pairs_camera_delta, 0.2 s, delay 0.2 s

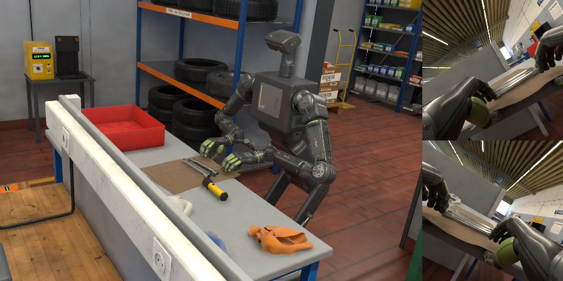R -15 83 2045, -52 82 -22, -58 -54 -62, 28, tips 16 25 124, 21 67 125, 4 69 125, -13 68 122, -28 70 109. L 71 136 1925, -71 70 6, 58 53 63, 27, tips 15 -26 124, 21 -68 125, 4 -69 125, -13 -68 121, -28 -70 109. Base. Camera 1670, 8 -93 -36

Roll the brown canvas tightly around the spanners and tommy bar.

R: position x=+1 y=-7 z=-2 rotation rx=+0.0 ry=+0.0 rz=+0.1 grip=-9 thumb thumb_x=+0 thumb_y=+6 thumb_z=-2 index index_x=+0 index_y=-3 index_z=-1 middle middle_x=+0 middle_y=-2 middle_z=+0 ring ring_x=+0 ring_y=-6 ring_z=+0 little little_x=+0 little_y=-5 little_z=+0 | L: position x=+2 y=-6 z=-2 rotation rx=-0.1 ry=+0.0 rz=+0.0 grip=-6 thumb thumb_x=+0 thumb_y=+0 thumb_z=+0 index index_x=+0 index_y=+2 index_z=-1 middle middle_x=+0 middle_y=+1 middle_z=+0 ring ring_x=+0 ring_y=+4 ring_z=+0 little little_x=+0 little_y=+4 little_z=+0 | base forward=+0 left=+0 turn_left=+0.0
